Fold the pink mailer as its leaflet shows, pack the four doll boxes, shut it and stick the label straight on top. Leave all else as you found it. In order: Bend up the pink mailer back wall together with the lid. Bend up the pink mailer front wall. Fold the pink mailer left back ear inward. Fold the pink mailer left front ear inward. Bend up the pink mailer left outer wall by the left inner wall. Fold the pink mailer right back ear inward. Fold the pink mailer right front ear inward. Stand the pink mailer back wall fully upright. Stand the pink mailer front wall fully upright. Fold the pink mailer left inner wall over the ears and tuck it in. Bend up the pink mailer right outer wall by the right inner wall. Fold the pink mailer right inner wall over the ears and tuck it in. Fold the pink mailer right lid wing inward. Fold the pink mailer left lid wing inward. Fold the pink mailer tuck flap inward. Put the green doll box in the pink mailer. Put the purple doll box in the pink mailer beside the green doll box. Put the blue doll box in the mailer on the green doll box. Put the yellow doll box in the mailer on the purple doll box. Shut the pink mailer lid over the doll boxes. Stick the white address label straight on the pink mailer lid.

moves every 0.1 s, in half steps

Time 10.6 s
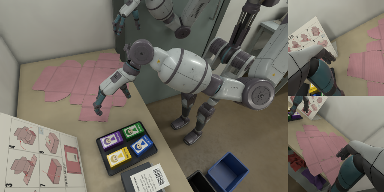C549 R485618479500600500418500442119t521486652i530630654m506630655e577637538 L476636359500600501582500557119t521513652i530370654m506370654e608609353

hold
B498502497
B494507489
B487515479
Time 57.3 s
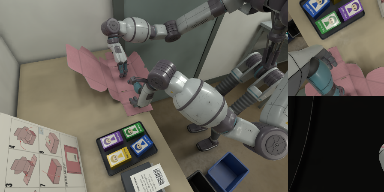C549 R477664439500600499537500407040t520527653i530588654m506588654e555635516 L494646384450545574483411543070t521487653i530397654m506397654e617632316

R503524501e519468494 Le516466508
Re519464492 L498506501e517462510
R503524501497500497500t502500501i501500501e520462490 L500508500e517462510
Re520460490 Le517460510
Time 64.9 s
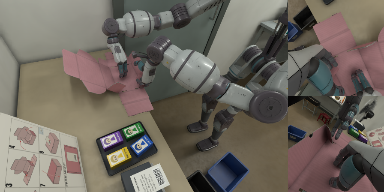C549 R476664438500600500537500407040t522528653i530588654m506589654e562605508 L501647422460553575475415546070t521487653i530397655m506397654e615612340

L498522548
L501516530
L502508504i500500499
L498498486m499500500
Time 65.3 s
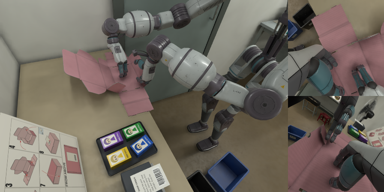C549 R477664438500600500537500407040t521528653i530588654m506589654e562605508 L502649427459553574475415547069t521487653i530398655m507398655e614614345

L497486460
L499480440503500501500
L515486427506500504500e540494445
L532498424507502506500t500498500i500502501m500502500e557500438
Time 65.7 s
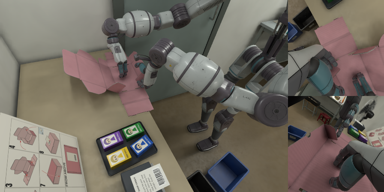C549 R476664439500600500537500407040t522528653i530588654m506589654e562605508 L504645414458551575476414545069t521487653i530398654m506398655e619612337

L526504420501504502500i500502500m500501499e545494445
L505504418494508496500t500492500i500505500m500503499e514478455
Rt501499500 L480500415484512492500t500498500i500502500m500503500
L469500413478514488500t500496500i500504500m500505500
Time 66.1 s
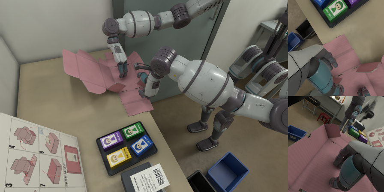C549 R477664438500600500537500407040t521528653i530588654m506589654e562605508 L505645395465557574477418552061t521483653i530401655m506401654e623608327

L481502417475514486500t500496500i500505500m500505500
L504504425475512486500i500505500m500505500
L534504436478506489500t500496500i500504500m500504500
L561504447479502491500t500497500i500503500m500501500e532484457
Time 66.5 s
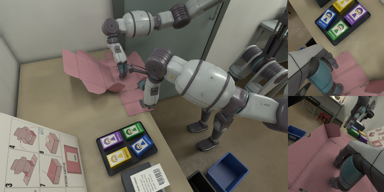C549 R476664439500600500537500407040t522528653i530588654m506589654e562605508 L509647379475572565475430567051t522478653i530407655m506407654e619600322

L578506453480500493500t501488498i500508499m500503499e545488451
Rt501499501 L574504459482500492500t500499500i499500500m500501500e545490456
L546506475i500498500
L514502492m500499501
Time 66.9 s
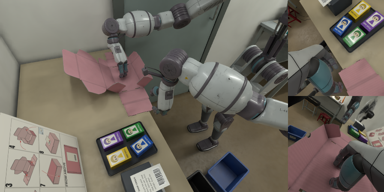C549 R477664438500600500537500407041t521527653i530588654m506589654e562605508 L522647372478579558473438574047t521475653i530409654m506408654e628599313

hold
hold
hold
hold
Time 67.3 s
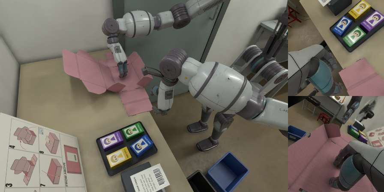C549 R477664439500600500537500407040t521528653i530588654m506589654e562605508 L522647372478579558472438574048t521476653i530408654m506407655e628598313

L503538497
L509574496
L506588504500498500500
L495572515
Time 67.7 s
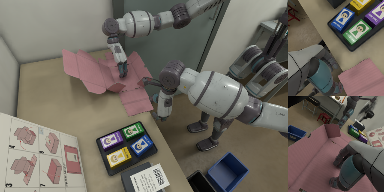C549 R477664438500600500537500407040t521528653i530588654m506589654e562605508 L523661372478579558472438573048t521476653i530408654m506407655e631603315

L489550531e488516524
L481526544e475508528
L476510553
L477502555
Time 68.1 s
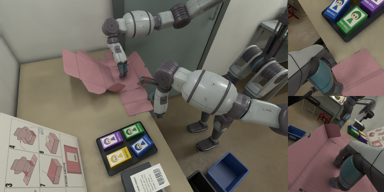C549 R477664438500600500537500407040t521528653i530588654m506589654e562605508 L519666382477579558472438573049t521476653i530408654m506407655e627606321

L484484539
L489466520
L493454509
L495448509
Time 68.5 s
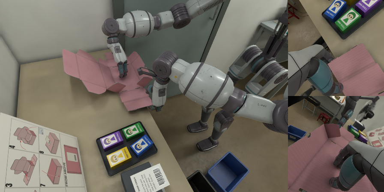C549 R476664438500600500537500407040t521528653i530588654m506589654e562605508 L518658386477579557472438573049t521476653i530407654m506407655e623605323

L492442518504502500500e483484496
L486440529507502501500i500501501e481486501
L483442537507500501500e476488510
L482442542507500501500
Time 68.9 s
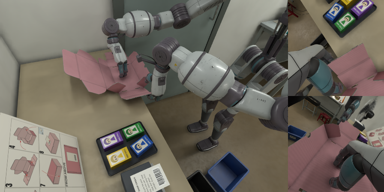C549 R477664438500600500537500407040t521528653i530588654m506589654e562605508 L515644393476576561473435571049t521476653i530406655m506407655e619602324

L481446544507500501500
L479452550507500501500t500501500i500502499m500499500
L477456555507500501500
L474462558507500501500
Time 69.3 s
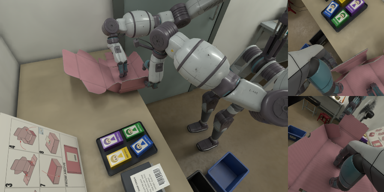C549 R477664438500600500537500407040t521528653i530588654m506589654e562605508 L511634404475572564474431567050t521477653i530407655m506407655e612601329

L475472556505500502500
L478478552e468492528
L479482550
L480486547
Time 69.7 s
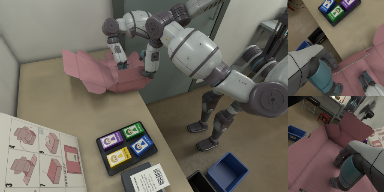C549 R477664438500600500537500407040t521528653i530588654m506589654e562605508 L507628415475571566474430566050t521477653i530407655m506407655e605599336

L480498547495500498500
L480510545490500496500
L481518544487500495500
L482524542487500495500e465484540
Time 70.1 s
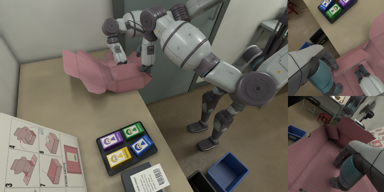C549 R477664438500600500537500407040t521528653i530588654m506589654e562605508 L503631424477577560472436572050t521477653i530408654m506407655e597598346

L485526537485500495500e463472530
L488526524485500495500i499499500e466466518
L501504487e489476485
L519480445e516488450
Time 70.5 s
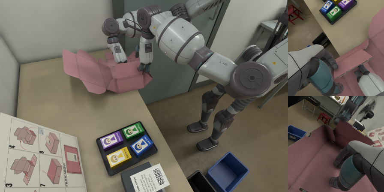C549 R476664439500600499537500407039t521529653i530588654m506589654e562605508 L503633425479582553471443577050t521477653i529408654m506407655e592592348

L528472420i500498500e531494433
L528476415e536494434
Rt501498500 L522488416e539494437
L511496416e538494439
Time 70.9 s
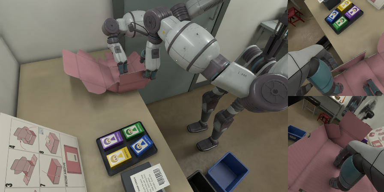C549 R477664438500600500537500407041t521527653i530588654m506589654e562605508 L509628407479582554471442576051t521477653i529406654m506407655e599591334

L503506412502500499500i501501500e537494444
L498512410504500500500
Rt501498501 L497512408
L497514408504500500500
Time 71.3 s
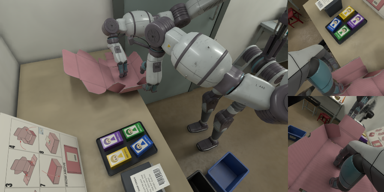C549 R477664438500600500537500407040t521527653i530588654m506589654e562605508 L509630387478580556471440575050t521477653i530407654m506406655e608590323

L495516409
L496514415503500501500e535488460
Rt501499501 L497508450e521490472
L497504482
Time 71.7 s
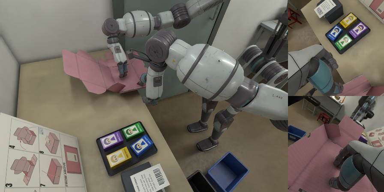C549 R477664438500600500537500407041t521527653i530588654m506589654e562605508 L509632373478579558472438573050t521477653i530407654m506406655e615588315

hold
hold
hold
hold
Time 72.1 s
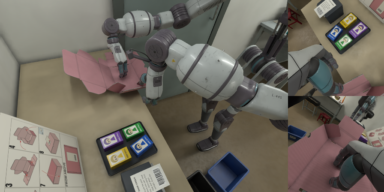C549 R477664438500600500537500407040t521528653i530588654m506589654e562605508 L509632373478579557472439574050t521477653i530407654m506406655e615588315

hold
hold
hold
L500474494
L503446486
